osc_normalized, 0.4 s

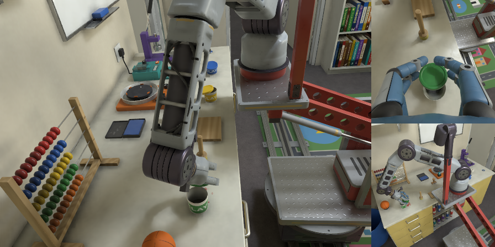R 492 418 91, -12 -62 -77, -98 19 0, 10, tips 18 -17 143, 18 9 141, -18 38 147, -18 -39 147. Base. Camera 412 929 633, 15 -80 -58, -99 -10 -12

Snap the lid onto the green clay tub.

[0.021, 0.117, 0.064, -0.429, 0.082, -0.002, 0.35, 0.000, 0.000, 0.000, 0.000, -0.006, 0.003, 0.000, -0.046, 0.000, 0.000, 0.045, -0.005, 0.000, 0.000, 0.000]
